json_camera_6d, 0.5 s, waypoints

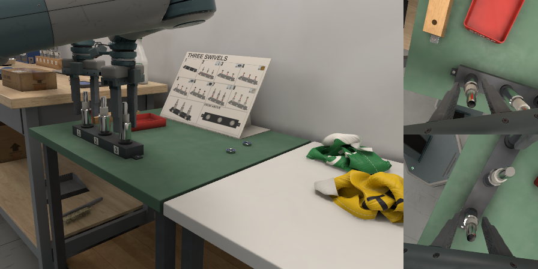R -214 -25 930, -4 96 28, 41 -24 88, 54. L -373 -74 1077, -4 96 27, 95 12 -29, 54. Base. Camera 323, 4 -96 -28
{"right": {"position": [-0.214, -0.025, 0.930], "rotation": [-0.911, -0.149, 0.385, 0.411, -0.241, 0.879], "gripper": 0.054}, "left": {"position": [-0.373, -0.074, 1.077], "rotation": [0.307, -0.250, 0.918, 0.951, 0.119, -0.285], "gripper": 0.054}, "base": [0.000, 0.000, 0.000]}

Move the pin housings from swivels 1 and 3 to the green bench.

{"right": {"position": [-0.213, -0.036, 0.927], "rotation": [-0.911, -0.150, 0.385, 0.411, -0.241, 0.879], "gripper": 0.000}, "left": {"position": [-0.372, -0.085, 1.073], "rotation": [0.307, -0.252, 0.918, 0.951, 0.126, -0.284], "gripper": 0.023}, "base": [0.000, 0.000, 0.000]}
